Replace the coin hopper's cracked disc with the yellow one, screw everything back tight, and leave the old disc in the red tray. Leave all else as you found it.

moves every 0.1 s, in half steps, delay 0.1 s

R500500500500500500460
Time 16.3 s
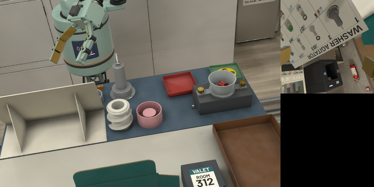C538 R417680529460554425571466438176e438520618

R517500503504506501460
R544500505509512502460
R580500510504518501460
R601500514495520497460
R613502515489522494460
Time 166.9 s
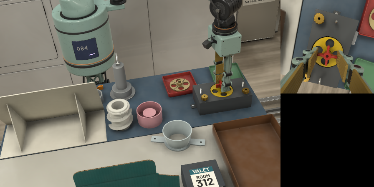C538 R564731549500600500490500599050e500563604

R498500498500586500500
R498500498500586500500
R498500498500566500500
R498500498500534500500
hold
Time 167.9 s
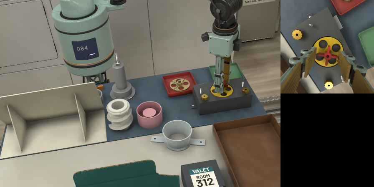C538 R563731548500600500549500587061e500564604

R498500502500494500500
R498500502500466500500
R500500500500434500500
R502500498500416500500
R500500500500414500500
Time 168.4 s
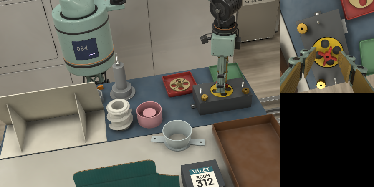C538 R563731548500600500512500599061e500564604

R500500502500414500500
R500500500500414500500
R500500500500414500500
R500500500500414500500
R500500500500414500500
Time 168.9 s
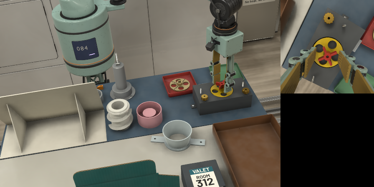C538 R563731549500600500438500579061e500563604

R500500500500414500500
R500500500500416500500
R500500500500416500500
R500500500500416500500
R500500500500414500500
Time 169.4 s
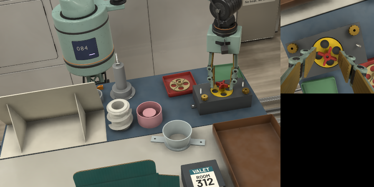C538 R563731549500600500401500514061e500563604

R500500500500414500500
R500500500500414500500
R500500500500414500500
R500500500500416500500
R500500500500416500500
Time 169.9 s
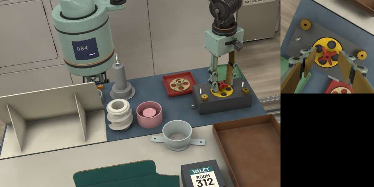C538 R563731549500600500420500440061e500563604

R500500500500414500500
R500500500500414500500
R500500500500414500500
R500500500500414500500
R500500500500416500500
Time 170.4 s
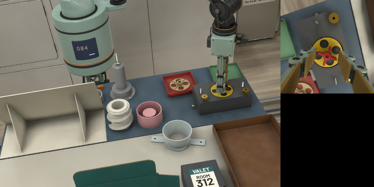C538 R563731549500600500485500401061e500564604

R500500500500416500500
R500500500500414500500
R500500500500414500500
R500500500500414500500
R500500500500416500500
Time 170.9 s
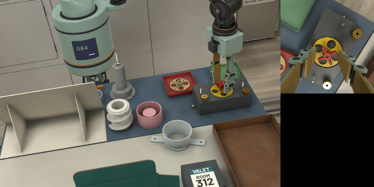C538 R563731549500600501559501419061e500564604

R500500500500424500500
R500500500500446500500
R500500500500470500481
hold
hold
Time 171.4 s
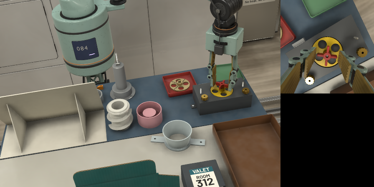C538 R563731549500600501587501451051e500564604

hold
hold
hold
R500500500500506498500
R500500500500520498500
R500500500500540500500
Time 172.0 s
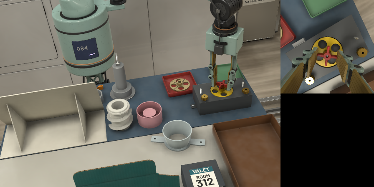C538 R563731549500600501585501447050e500564604

R500500500500562500500
R500502500500578498500
R500502500500584500500
R502502500500584500500
R502502500500584500500
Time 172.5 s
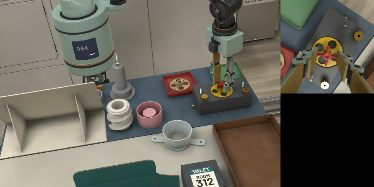C538 R563731549500600501539501408050e500564604

R502502500500584500500
R502502498500584500500
R502500498500584500500
R502502498500584500500
R502502498500584500500
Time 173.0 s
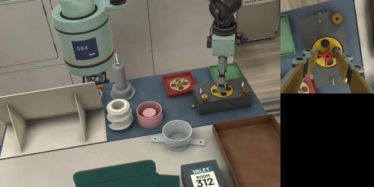C538 R563731549500600500464501407050e500563604

R502502498500584500500
R502502498500584500500
R502502498500586500500
R502502498500586500500
R502502498500584500500
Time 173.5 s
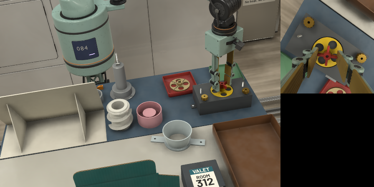C538 R563731549500600500409500458050e500563604

R502500498500584500500
R502500498500584500500
R500502498500584500500
R500502498500584500500
R500500498500586500500
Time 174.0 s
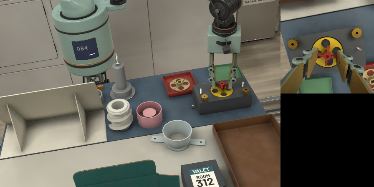C538 R563731549500600500405500532050e500563604

R500500498500586500500
R500500498500584500500
R500500498500584500500
R500500498500584500500
R500502498500584500500
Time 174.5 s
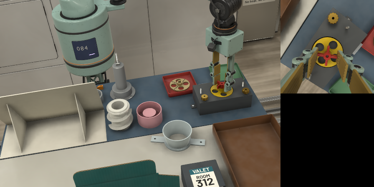C538 R563731549500600500455500589050e500563604

R500502498500584500500
R500502498500584500500
R500500498500584500500
R500500498500584500500
R500500498500564500500
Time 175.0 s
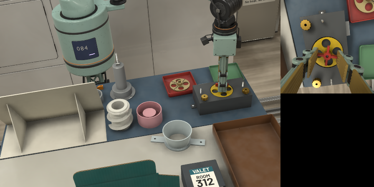C538 R563731549500600500529500596050e500564604

R500500498500532500500
hold
hold
R500500498500498500510
R500500498500498500509
hold
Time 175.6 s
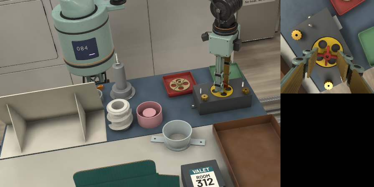C538 R563731549499600500549501587050e500564604

hold
hold
R500500500500478500500
R500500500500444500500
R500500500500422500500
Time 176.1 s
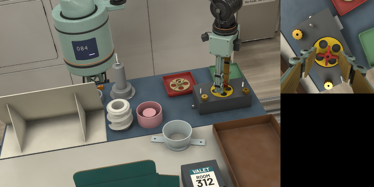C538 R563731548500600500539501592060e500564604

R500500500500414500500
R500500500500414500500
R500500500500414500500
R500500500500414500500
R500500500500414500500
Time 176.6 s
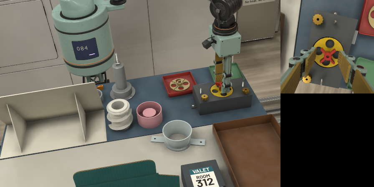C538 R563731549500600499464501593060e500563604

R500500500500416500500
R500500500500416500500
R500500500500414500500
R500500500500414502500
R500500500500414502500
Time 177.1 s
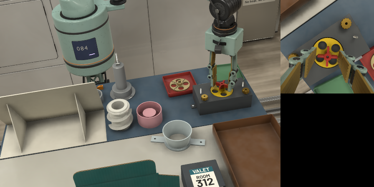C538 R563731549500600500409501541060e500563604

R500500502500414500500
R500500500500414500500
R500500500500416500500
R500502500500416500500
R498500500500414500500
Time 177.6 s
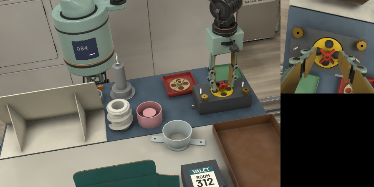C538 R563731549500600500406500466060e500564604

R500500500500414500500
R500500500500414500500
R500500500500414500500
R500500500500414500500
R500500500500416500500
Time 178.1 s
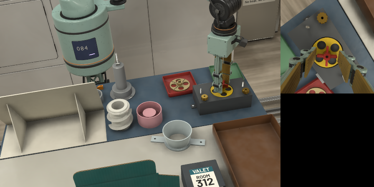C538 R563731549500600500457500410060e500564604

R500500500500416500500
R500500500500414500500
R500500500500414500500
R500500500500414500500
R500500500500414500500
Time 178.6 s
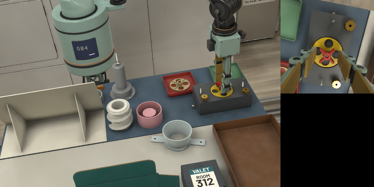C538 R563731549500600501533500405060e500564604

R500500500500414500500
R500500500500418500500
R500500500500438500500
R500500500500462500482
R500500500500482500500
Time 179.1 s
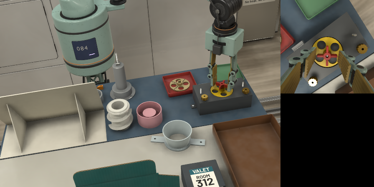C538 R563731549500600501584500446060e500564604

hold
hold
hold
hold
R500500500500502500500
R500500500500514500500
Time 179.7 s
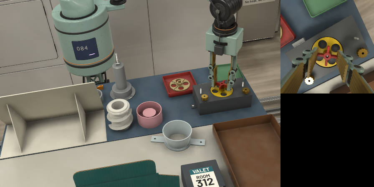C538 R563731549500600501587500450050e500564604

R500500500500532500500
R500500500500554500500
R500500500500572500500
R500500500500582500500
R502500500500586500500
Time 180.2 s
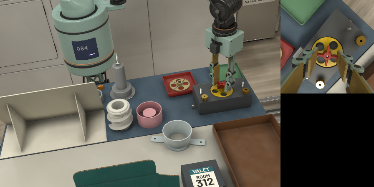C538 R563731549500600501552500414050e500564604

R502500500500586500500
R502500500500584500500
R502500498500584500500
R502500498500584500500
R502500498500584500500
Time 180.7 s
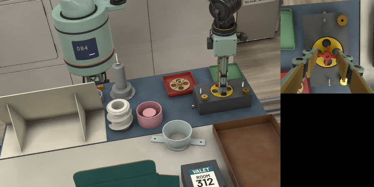C538 R563731549500600500477500403050e500564604

R502500498500584500500
R502500498500584500500
R502500498500584500500
R502500498500584500500
R502500498500584500500
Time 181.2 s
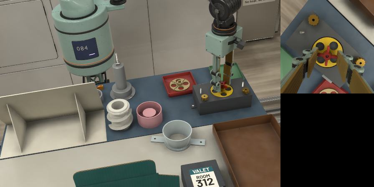C538 R563731549500600500416500445050e500563604

R502500498500586500500
R502500498500584500500
R502500498500584500500
R502500498500584500500
R500500498500586500500
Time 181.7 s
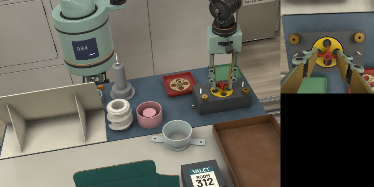C538 R563731549500600500402500519050e500563604

R500500498500586500500
R500500498500584500500
R500500498500584500500
R500500498500578500500
R500500498500564500500
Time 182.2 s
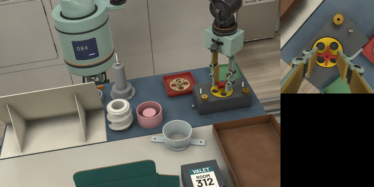C538 R563731549500600500441500581050e500563604

R500500498500554500500
R500500498500552500500
R500500498500552500500
R500500498500554500500
R500500498500544500500
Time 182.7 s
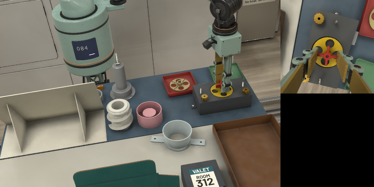C538 R563731549500600500484500599050e500564604

hold
hold
hold
R500500498500504500511
hold
hold
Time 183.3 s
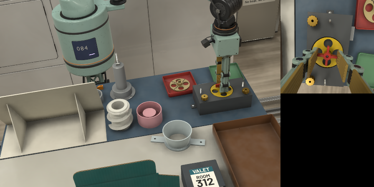C538 R563731549500600500493500600057e500564604

hold
R500486500
R500460500
R495442495500494498500
R484440483497482496500
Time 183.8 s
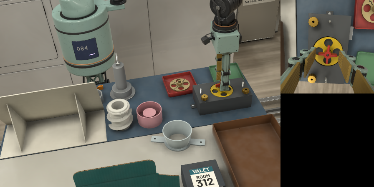C538 R563724548500600499493501600062e497560606

R469458470495466495540
R460474457491452494540
R453490450489444494540
R450498447487442495540
R448500445485442495540
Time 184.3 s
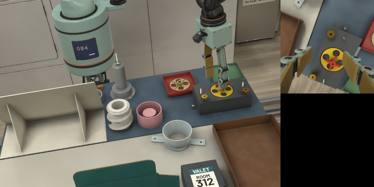C538 R553718538507599493453510588097e487552604

R448500445483442497533
R450498445480442500500
R450498445478442501500
R450500447478442502500
R450500445476442505500
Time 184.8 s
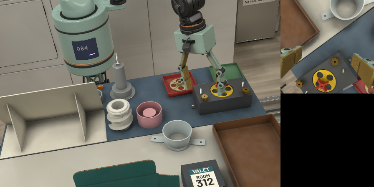C538 R540718524516597482416523549130e476548599

R450500447477442507500
R448498447475444509500
R448500445473444510500
R450498445472444512500
R448500445472446514500
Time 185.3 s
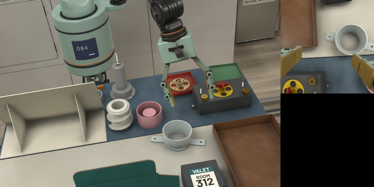C538 R526718510521593471402520495130e467546595

R450504447473446516500
R451516449473450516500
R458532454474456514500
R466546466482468512500
R477552478489482506500
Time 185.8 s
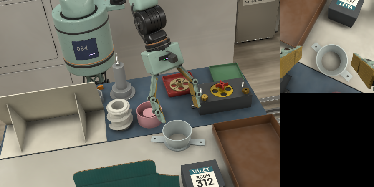C538 R516724499524589461412502453130e463550587

R487542484495492503500
R492520491
hold
hold
hold
